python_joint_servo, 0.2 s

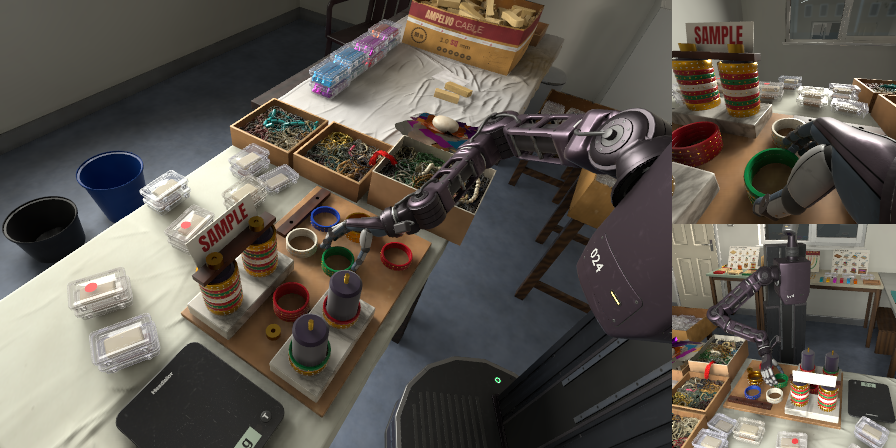R joints 20 60 -56 119 -5 -50 124, 472 -186 43, 40 50 -76, 83 -55 8, 67, tips 15 1 104, 18 84 105, 4 77 105, -11 85 102, -23 83 88. Torso joints 639. Base. Camera 497 326 693, -1 -68 -73, -99 -7 8
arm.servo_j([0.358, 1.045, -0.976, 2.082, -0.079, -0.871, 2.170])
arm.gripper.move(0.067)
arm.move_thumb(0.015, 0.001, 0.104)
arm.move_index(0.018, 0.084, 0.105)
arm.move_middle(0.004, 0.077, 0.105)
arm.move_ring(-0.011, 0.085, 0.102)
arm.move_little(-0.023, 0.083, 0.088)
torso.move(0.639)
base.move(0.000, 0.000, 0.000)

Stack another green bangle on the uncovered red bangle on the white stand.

arm.gripper.move(0.051)
arm.move_thumb(0.015, 0.013, 0.105)
arm.move_middle(0.004, 0.066, 0.104)
